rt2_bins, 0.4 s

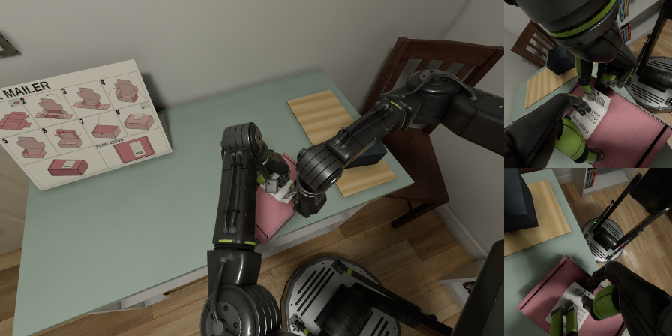R 438 -24 906, 61 -3 -79, -79 -12 -61, 6, tips 13 39 122, 19 61 126, 7 60 124, -11 43 56, -22 42 51. L 501 14 897, 3 24 -97, 32 92 23, 71, tips 15 -3 125, 24 -88 126, 6 -89 125, -10 -40 66, -21 -39 60. Base. Camera 344 233 1471, 35 -35 -87, -71 -71 0

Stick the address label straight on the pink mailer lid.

0 108 117 142 128 128 128 201 129 120 130 129 134 128 128 134 129 128 127 131 128 126 131 128 128 128 128 128 128 45 128 128 128 128 127 128 128 127 128 128 128 128 128 128 128 128 128 128
